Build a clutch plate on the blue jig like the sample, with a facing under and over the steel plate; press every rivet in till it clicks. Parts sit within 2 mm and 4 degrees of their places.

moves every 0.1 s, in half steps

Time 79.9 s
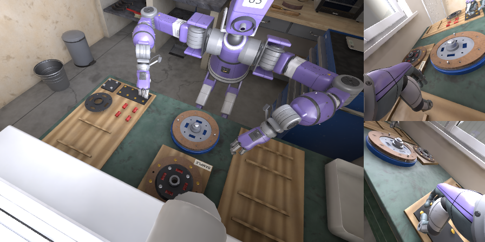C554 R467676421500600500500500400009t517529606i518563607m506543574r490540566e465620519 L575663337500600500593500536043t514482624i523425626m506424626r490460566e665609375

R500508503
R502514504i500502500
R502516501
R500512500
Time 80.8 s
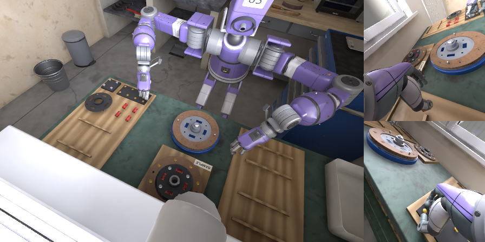C554 R467679422500600500500500400010t517530606i518565608m506543574r490540566e465620519 L575664337500600500593500536043t514482624i523425626m506424626r490460566e665609375

hold
Ri500495500
Ri501495500
Ri501495500
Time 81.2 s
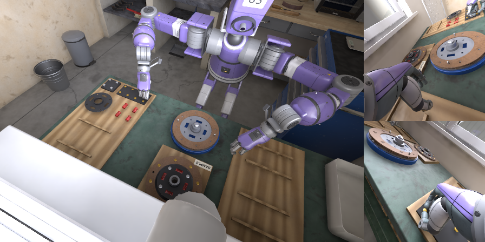C554 R467679422500600500500500400002t517534606i518559608m506543574r490540566e465620519 L575664337500600500593500536043t514482624i523425626m506424626r490460566e665609375

Rt501502500i501495500
Rt501500499i500499499r500500499
Rt501502498i500498498m500500497r500500497
Rt500504497i500497497
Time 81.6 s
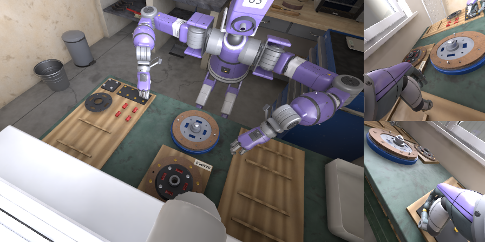C554 R467679422500600500500500400001t518534606i519557607m506543572r490540564e465620519 L575664337500600500593500536043t514482624i523425626m506424626r490460566e665609375

Rm500500497r500500497
R500496500t500504499i501495499m500500497r500500497
R500488500t500502500i500497500m500500497r500500497
R500478500m500500497r500500497
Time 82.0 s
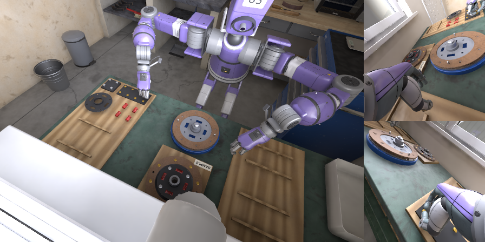C554 R467677422500600500500500400000t517535606i519556608m506544569r490540561e465620519 L575664337500600500593500536043t514482624i523425626m506424626r490460566e665609375

R501468498m500500497r500501498
R508454494500502500500
R519440485501504498500
R539444468501504498500
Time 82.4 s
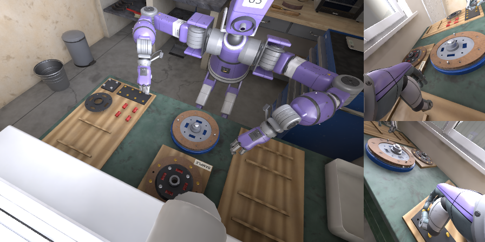C554 R470667420500600500499500400000t517535606i519556608m506544566r490541559e464619519 L575663337500600500593500536043t514482624i523425626m506424626r490460566e665609375

R560462446503504500500
R576480431502504501500
R580492424500506500500
R579498425500506500500
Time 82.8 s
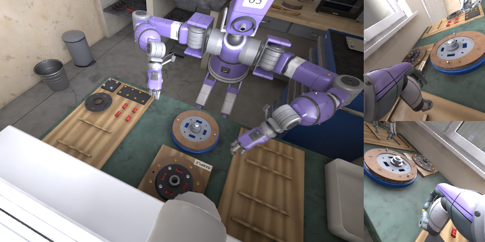C554 R485663406500600501495501400000t517535606i519556608m506543566r490541559e455618501 L575664337500600500593500536043t514482624i523425626m506424626r490460566e665609375

R580500427500504500500e466490369
R586502429501504498500e480486360
R588500436500506500500
R586502442500506500500
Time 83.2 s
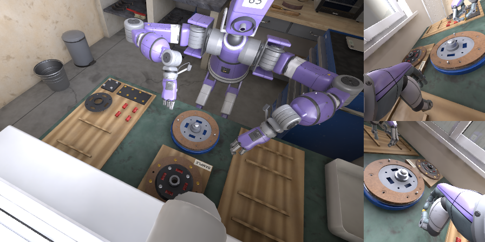C554 R503664392500600502492502400000t517535606i519556608m506543566r490541559e451616472 L575664337500600500593500536043t514482624i523425626m506424626r490460566e665609375

R572506449500504500500
R554512460501504498500
R535518472501504498500
R520518483500504500500i501497498m500501500r500501500
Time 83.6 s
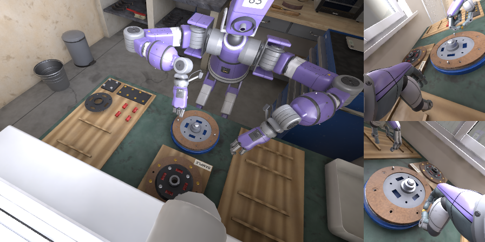C554 R513666384500600503489503401000t517535606i519556608m506544566r490541559e454616453 L575663337500600500593500536043t514482624i523425626m506424626r490460566e665609375

R511518491
R505516497
R500514500
R500508500e497498503
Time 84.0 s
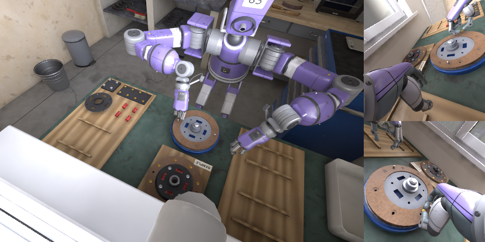C554 R514669383500600503488503401000t517535606i519556608m506544566r490542559e454618450 L575663337500600500593500536043t514482624i523425626m506424626r490460566e665609375

hold
R500500500
hold
hold
R499504502
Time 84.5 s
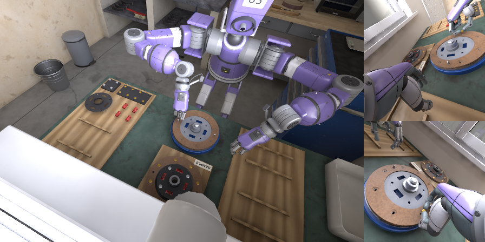C554 R514670383500600503488503401000t517535606i519556608m506544566r490542559e454617450 L575664337500600500593500536043t514482624i523425626m506424626r490460566e665609375

R499506502
R499508502
R499508502
R500508500
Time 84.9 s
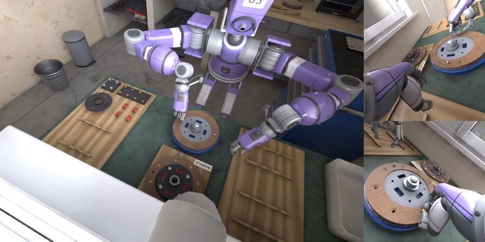C554 R513671383500600503488503401000t517535606i519556608m506544566r490542559e454618451 L575664337500600500593500536043t514482624i523425626m506424626r490460566e665609375

R500508500
hold
hold
hold
Rt501501499i500499499
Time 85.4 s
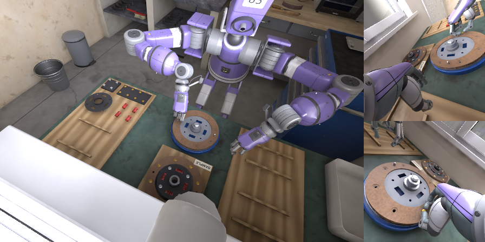C554 R513672383500600503488503401000t517535606i519556608m506544566r490542559e454619451 L575663337500600500593500536043t514482624i523425626m506424626r490460566e665609375

Rt500500499i500499500
Rt500499500i500501500
Rt500498500i500502500
Rt500497500i500503500
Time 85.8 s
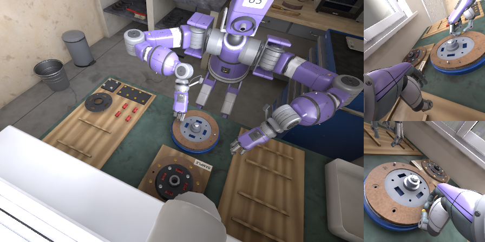C554 R513672383500600503488503401002t517534606i519557608m506544566r490542559e454619451 L575664337500600500593500536043t514482624i523425626m506424626r490460566e665609375

Rt500495500i499506500m500500502r500499501
Ri499507500m500499505r500499504
Ri499505500m500499505r500499505
Rm500500505r500499505
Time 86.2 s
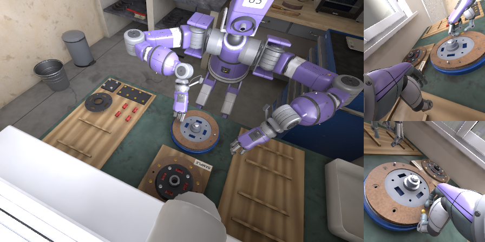C554 R513672383500600503488503401010t517529606i518564608m506543570r490541563e454619451 L575664337500600500593500536043t514482624i523425626m506424626r490460566e665609375

Rm500500503
R500496500m500500502
R499488502t500501501
R491480508m500500501
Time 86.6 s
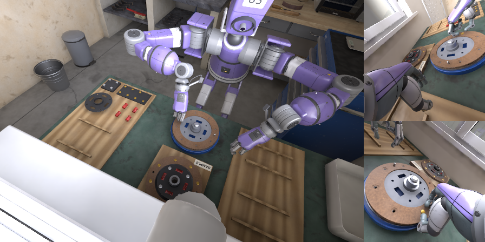C554 R513671383500600503488503401010t518529606i518565608m506543573r490540566e454618451 L575664337500600500593500536043t514482624i523425626m506424626r490460566e665609375

R481474515
R465476525
R446482538498496499500
R430490550
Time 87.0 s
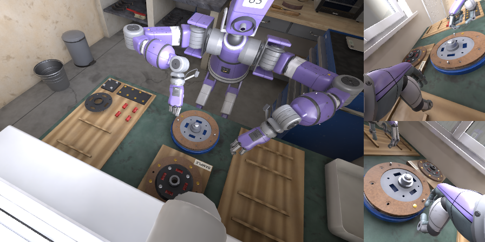C554 R506666388500600502489502401010t518529607i518565608m506543574r490540566e452617462 L575664337500600500593500536043t514482624i523425626m506424626r490460566e665609375

R417496558500496500500
R413498562499494502500
R416500565
R418500566500496500500
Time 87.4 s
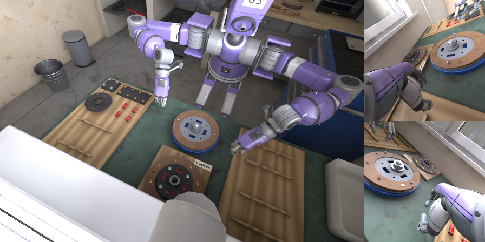C554 R489666401500600501492501400010t518529607i518565608m506543574r490540566e452618490 L575664337500600500593500536043t514482624i523425626m506424626r490460566e665609375

R415500566500496500500
R414500565500494500500e541506605
R415502564500494500500e543510591
R416508562500494500500e540512575
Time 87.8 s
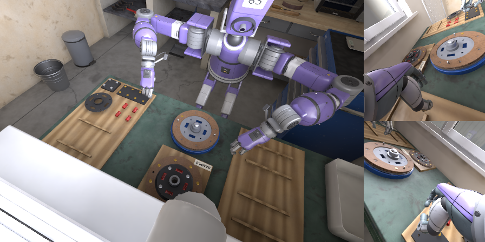C554 R472666415501600501496501400010t518529607i518565608m506543574r490540566e460619512 L575664337500600500593500536043t514482624i523425626m506424626r490460566e665609375

R413516562499494502500
R428528551
R453540536500496500500
R477540517500496500500
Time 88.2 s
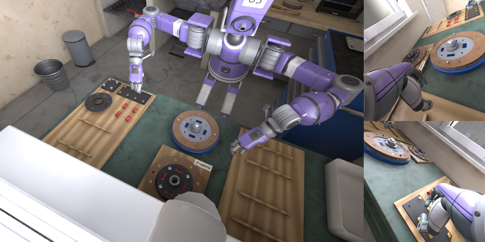C554 R457671425501600500499500400010t518529607i518565608m506543574r490540566e467620522 L575664337500600500593500536043t514482624i523425626m506424626r490460566e665609375

R491534508
R497522503
R500510500
hold
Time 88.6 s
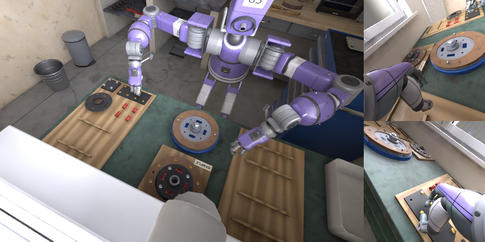C554 R456676426501600500500500400010t518529607i518565608m506543574r490540566e467620522 L575663337500600500593500536043t514482624i523425626m506424626r490460566e665609375

hold
R502508501
R502516501
R502516501502500501500
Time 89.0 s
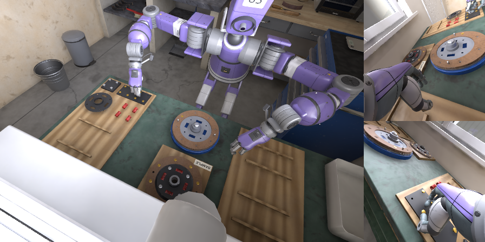C554 R456678426500600500500500400010t518529607i518565608m506543574r490540566e467620522 L575663337500600500593500536043t514482624i523425626m506424626r490460566e665609375

R500512500
hold
hold
hold
Rt500505499i500495500
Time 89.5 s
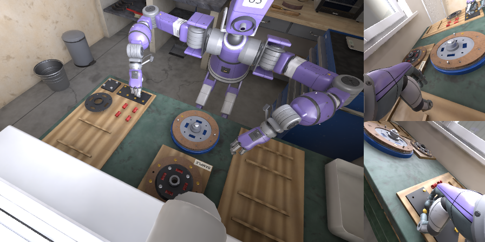C554 R456679426500600501500501400009t518530607i518565608m506543574r490540566e467619522 L575663337500600500593500536043t514482624i523425626m506424626r490460566e665609375

hold
Rt500504500i500495500
Ri501495500
Ri501495500
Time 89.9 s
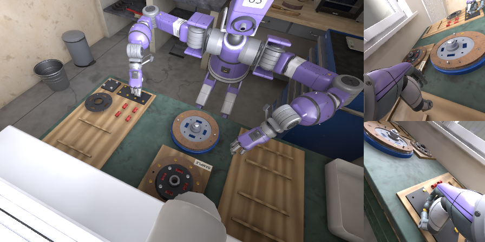C554 R456679426500600501500501400002t518534607i518558608m506543574r490540566e467619522 L575663337500600500593500536043t514482624i523425626m506424626r490460566e665609375

Rt500502500i500499500
Rt500499499i500499499
Rt500502498i500496498m500500498r500500498
Rt501503497i501495497m500500497r500500497
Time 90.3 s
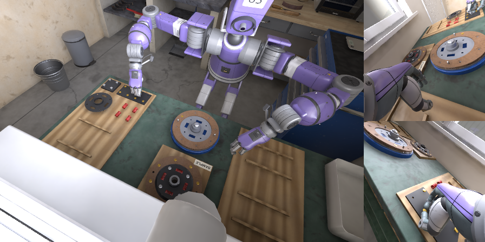C554 R456679426500600501500501400001t517535606i518557608m506543573r490540564e467619522 L575664337500600500593500536043t514482624i523425626m506424626r490460566e665609375

Rm500500497r500500497
R502496501t501504499i501495498m500500497r500500497
R502490501t500502500i500497499m500500497r500500497
R502478501m500500497e503508503
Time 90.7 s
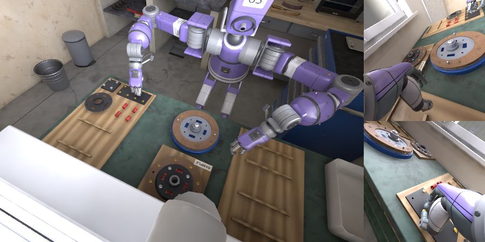C554 R456678426500600501500501400000t518535606i519556607m506543569r490540560e467619522 L575664337500600500593500536043t514482624i523425626m506424626r490460566e665609375

R501468498m500500497r500501498
R510456495
R523444489m500501499r500501499
R544446477500502500500
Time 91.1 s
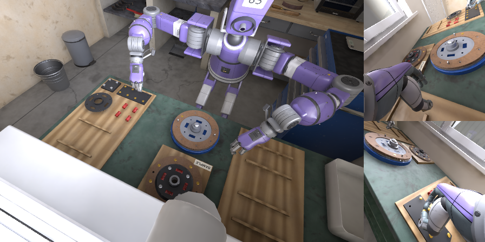C554 R460668425500600500500500400000t518535606i519556607m506544566r490541559e467620522 L575663337500600500593500536043t514482624i523425626m506424626r490460566e665609375

R566460462500506500500
R580478448500510500500
R583490439500512500500
R578496430501512498500
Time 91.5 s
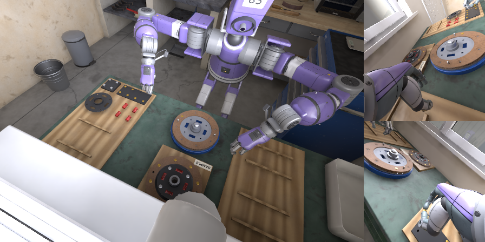C554 R476663414499600501493501400000t518535606i519556607m506544566r490541559e461618513 L575663337500600500593500536043t514482624i523425626m506424626r490460566e665609375

R571500422501512498500
R570502420501514498500
R573500426498514499500e467492370
R581498432498512499500e481486364
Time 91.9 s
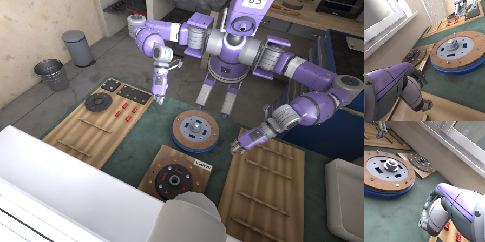C554 R491663398500600501484501401000t518535606i519556607m506544566r490541559e452618487 L575663337500600500593500536043t514482624i523425626m506424626r490460566e665609375

R585498439500512500500
R590500449500514500500
R596500457500514500500
R600502471500512500500
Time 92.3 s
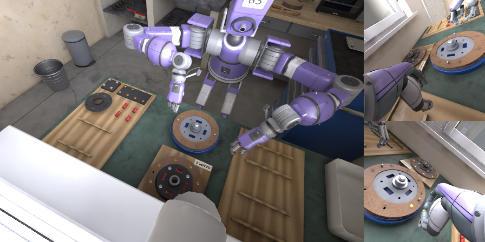C554 R510663388500600502475502403000t518535606i519556607m506544566r490541559e452615458 L575663337500600500593500536043t514482624i523425626m506424626r490460566e665609375

R602504481501512498500e544488368
R597510489501512498500
R581518496500512500500
R557526505500510500500
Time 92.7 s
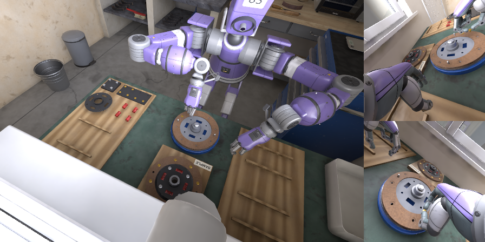C554 R528666386500600502466502406000t518535606i519556607m506544566r490541559e462614433 L575664337500600500593500536043t514482624i523425626m506424626r490460566e665609375

R530526508
R511520512501502498500
R502510515
R498504514
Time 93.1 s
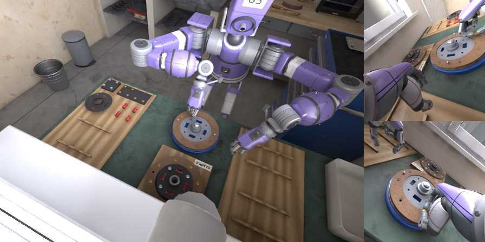C554 R530670389501600503465503406000t518535606i519556607m506544566r490541559e465617429 L575663337500600500593500536043t514482624i523425626m506424626r490460566e665609375

R498502509
hold
hold
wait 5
R502500501500506500500
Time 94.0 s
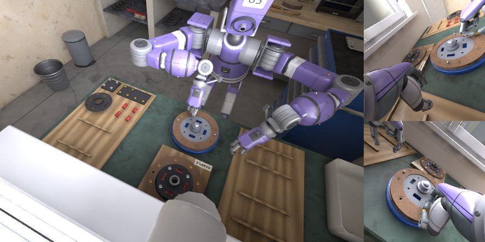C554 R530670389501600503465503407000t518535606i519556607m506544566r490541559e465617429 L575664337500600500593500536043t514482624i523425626m506424626r490460566e665609375

R502500501500514500500
R502500501500522500500
R503500500500524500500e520494475
R503500500500522500500
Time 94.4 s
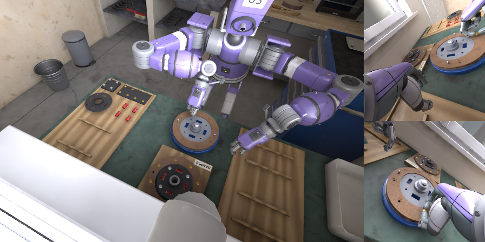C554 R531670390502600503451503413000t518535606i519556607m506544566r490541559e468618426 L575664337500600500593500536043t514482624i523425626m506424626r490460566e665609375

R502500501500516500500e517484483
R502500501500510500500
hold
hold
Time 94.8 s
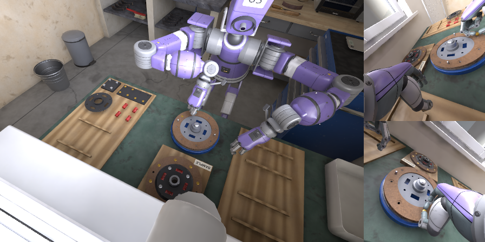C554 R531670390502600502446503416000t518535606i519556607m506544566r490541559e470616423 L575664337500600500593500536043t514482624i523425626m506424626r490460566e665608375

hold
R497502500
R497504500e499488502
R498508499e500482500
R500508500e500484500
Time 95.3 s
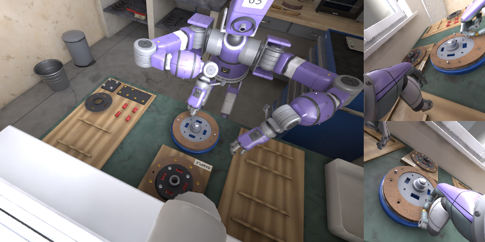C554 R531671390502600502446503416000t518535606i519556607m506544566r490541559e469614423 L575663337500600500593500536043t514482624i523425626m506424626r490460566e665609375

R500508500e500492500
R500508500
hold
hold
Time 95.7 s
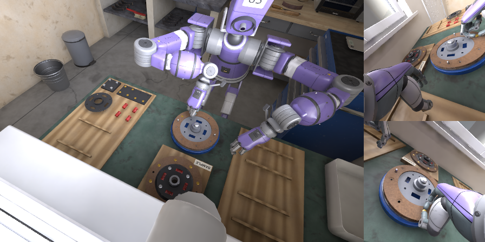C554 R531672390502600502446503416000t518535606i519556607m506544566r490541559e470613423 L575664337500600500593500536043t514482624i523425626m506424626r490460566e665609375

hold
Rt500501499i500498499
Rt500499500i500499500
Ri500501500
Rt500498500i500502500
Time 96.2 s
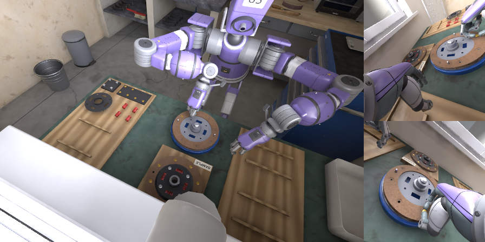C554 R531672390502600502446503416002t518534606i519557607m506544566r490541559e470613423 L575664337500600500593500536043t514482624i523425626m506424626r490460566e665609375

Rt500497500i500503500
Rt500495500i499507500m500500502r500499502
Rt500497500m500499505r500499505
Rm500500505r500499505
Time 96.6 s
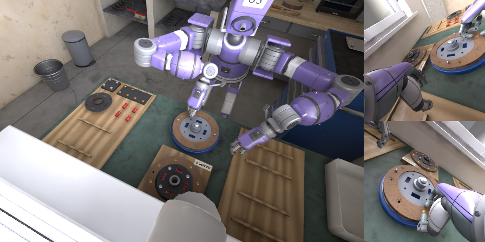C554 R531672390502600502446503416009t518529606i518563607m506544570r490540562e470613423 L575663337500600500593500536043t514482624i523425626m506424626r490460566e665609375

Rm500500505r500500504
Ri500501500m500500502
R498496499m500500502r500500502
R497486497
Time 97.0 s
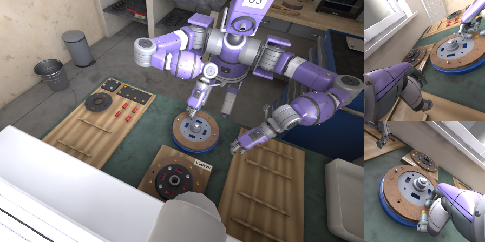C554 R530671389502600503446503416010t518529606i518565608m506544573r490540566e470613423 L575664337500600500593500536043t514482624i523425626m506424626r490460566e665609375

R490478494m500500501
R477474493
R454476494
R429484496
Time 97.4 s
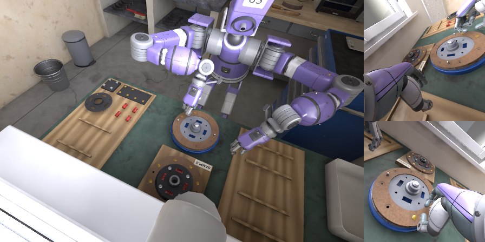C554 R524667388502600503446503416010t518529606i518565608m506544574r490540566e466610429 L575664337500600500593500536043t514482624i523425626m506424626r490460566e665609375

R406492500500494500500
R393496507500488500500e439504630
R386498517499482502500e445510651
R390500528499480502500e459514659
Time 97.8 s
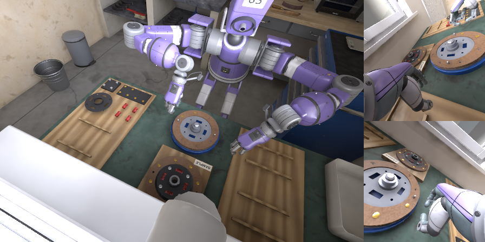C554 R502666390501600502454503411010t518529606i518565608m506544574r490540566e454612454 L575663337500600500593500536043t514482624i523425626m506424626r490460566e665609375

R396500542499480502500e478520656
R399500555499480502500e494522665
R408502568498480499500
R416498578497480500500
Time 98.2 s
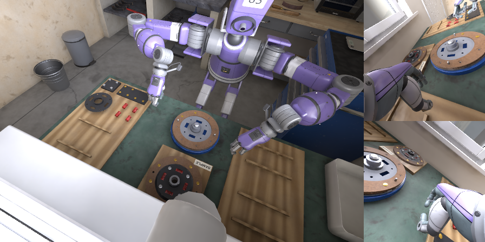C554 R482666402501600502467502405010t518529606i518565608m506544574r490540566e452616487 L575663337500600500593500536043t514482624i523425626m506424626r490460566e665609375

R422502589499480502500
R428500588500482503500
R422500583500480500500e561524612
R413500572500480500500e554524584
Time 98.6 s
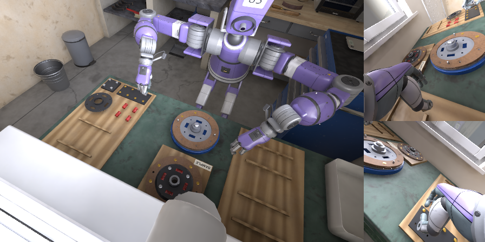C554 R466666420501600501481501402010t518529606i518565608m506544574r490540566e463621516 L575664337500600500593500536043t514482624i523425626m506424626r490460566e665609375

R405506560500480500500e539516556
R400516553500480503500e526508534
R415528542500480503500e515506519
R444538528499480502500e505506504
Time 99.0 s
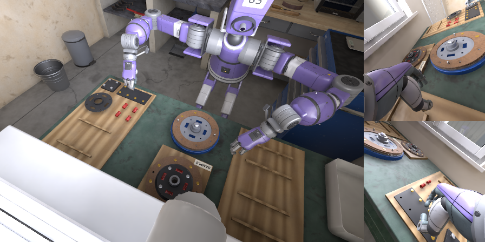C554 R448670430500600500494500400010t518529606i518565608m506544574r490540566e469624524 L575663337500600500593500536043t514482624i523425626m506424626r490460566e665609375

R468540515500484500500e500504500
R488534505502492501500
R499524502
hold
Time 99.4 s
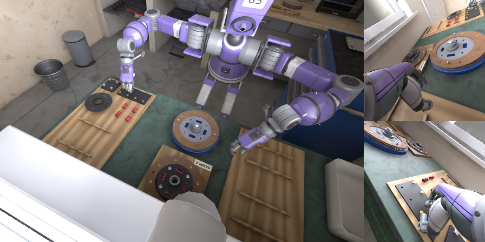C554 R445676431500600500500500400010t518529606i518565608m506544574r490540566e469624524 L575663337500600500593500536043t514482624i523425626m506424626r490460566e665609375

hold
hold
R499508502
R499514502
R499514502500498500500
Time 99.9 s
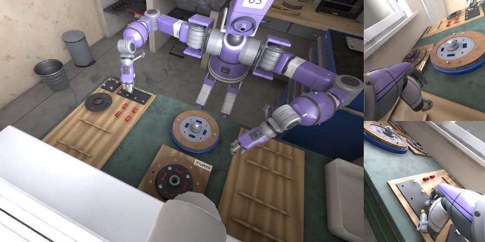C554 R445678431500600500500500400010t518529606i518565608m506544574r490540566e469624524 L575663337500600500593500536043t514482624i523425626m506424626r490460566e665609375

R502510501
R502506501
hold
hold
Rt500502500i500497500
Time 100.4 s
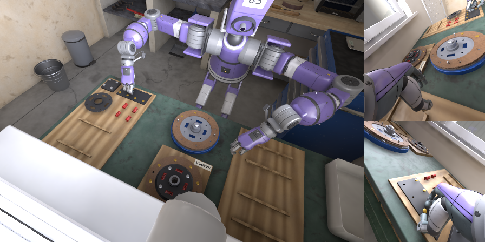C554 R445679431500600500501500400010t518529606i518565608m506544574r490540566e469624524 L575664337500600500593500536043t514482624i523425626m506424626r490460566e665609375

Rt500505500i501495500
hold
Ri501495500
Ri500495500
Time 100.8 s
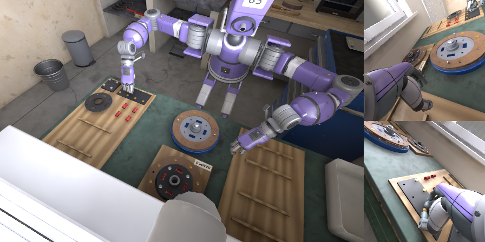C554 R445679431500600500501500400002t518534606i519559608m506544574r490540566e469624524 L575664337500600500593500536043t514482624i523425626m506424626r490460566e665609375

Rt500501500i500495500
Rt500498500i500500499
Rt500501498i500498498m500500499r500500499
Rt501504497i501497497m500500497r500500497
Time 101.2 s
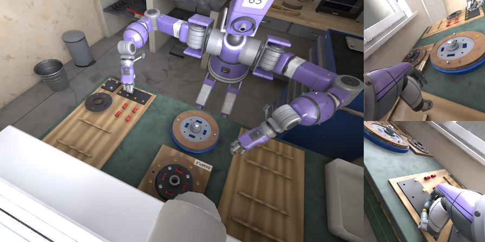C554 R445679431500600500501500400002t518534605i519557607m506544573r490540565e469624524 L575664337500600500593500536043t514482624i523425626m506424626r490460566e665609375

Ri501496498
Rt500502500i500497500m500500497r500500497
R500494497m500500497r500500497
R501484498m500500497
